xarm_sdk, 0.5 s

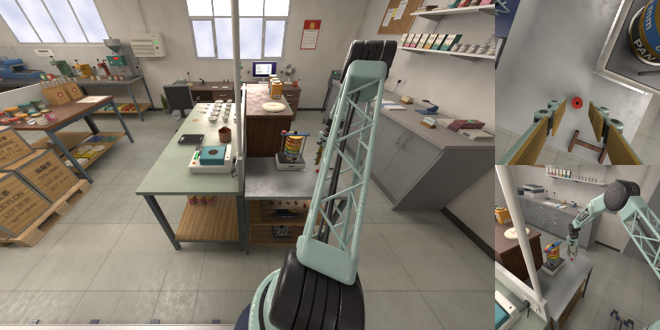R 410 -824 68, 0 0 -100, 90 -44 0, 52. Base. Camera 46 155 805, 59 -50 -63, -65 -76 0
arm.set_servo_cartesian([409.7, -824.2, 68.4, -180.0, -0.2, 63.7])
arm.set_gripper_position(251)
base.move(0.0, 0.0, 0.0)

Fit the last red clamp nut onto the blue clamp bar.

arm.set_servo_cartesian([409.5, -824.2, 43.8, -180.0, -0.1, 63.6])
